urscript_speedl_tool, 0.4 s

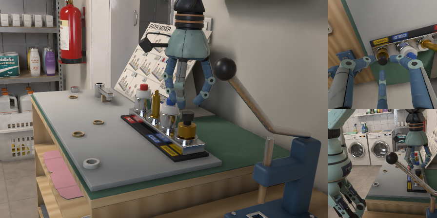R 55 188 723, 1 100 0, 28 0 96, 40, tips 0 -28 146, 24 14 147, -25 14 147. Base. Camera 325, 1 28 96, 100 -5 0

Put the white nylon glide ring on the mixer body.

speedl(in_tool([0.075, -0.069, 0.004, 0.00, 0.00, 0.00]), a=5)
rq_move(179)
set_thumb([0.000, 0.000, 0.000])
set_index([0.000, 0.000, 0.000])
set_middle([0.000, 0.000, 0.000])
set_base([0.000, 0.000, 0.000])
